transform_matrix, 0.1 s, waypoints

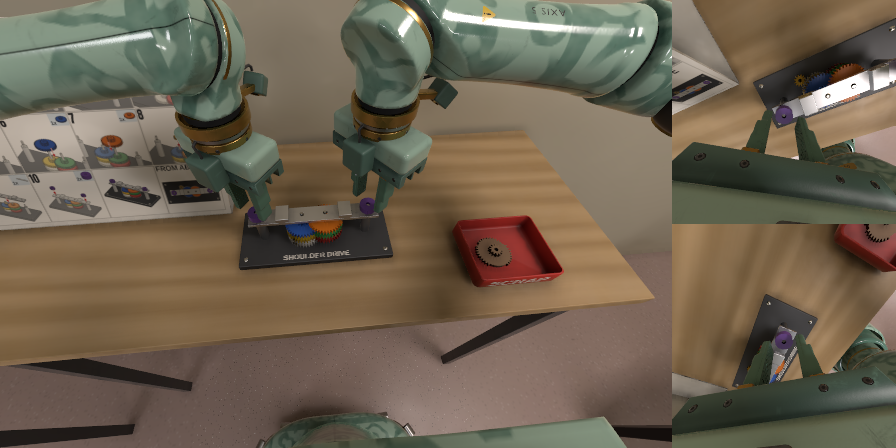R 460 -79 100, 0 0 -100, -79 -62 0, 32. L 457 93 100, 1 -1 -100, -58 -81 0, 33. Base. Camera 201 -6 404, 57 -5 -82, -9 -100 0
right matrix: 0.617 -0.787 0.001 0.460 -0.787 -0.617 0.000 -0.079 0.001 -0.001 -1.000 0.100; gripper: 0.032
left matrix: 0.815 -0.580 0.008 0.457 -0.580 -0.815 -0.005 0.093 0.009 0.000 -1.000 0.100; gripper: 0.033
base: 0.000 0.000 0.000

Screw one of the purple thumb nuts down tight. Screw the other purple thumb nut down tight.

right matrix: 0.626 -0.779 -0.003 0.437 -0.779 -0.626 0.004 -0.094 -0.005 0.000 -1.000 0.147
left matrix: 0.821 -0.571 0.006 0.437 -0.571 -0.821 -0.003 0.099 0.007 -0.001 -1.000 0.144; gripper: 0.034
